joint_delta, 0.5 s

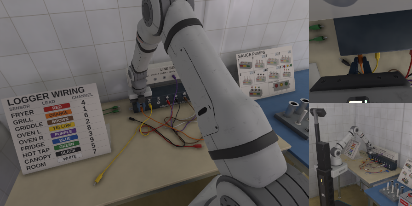R joints 14 47 93 -2 34 13, 656 -152 50, 11 -5 -99, -41 -91 0, 14. Torso joints 561. Base. Camera 70 199 568, 65 -49 -58, -63 -78 -5

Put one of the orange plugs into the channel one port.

R503519460502520495486 B500500500
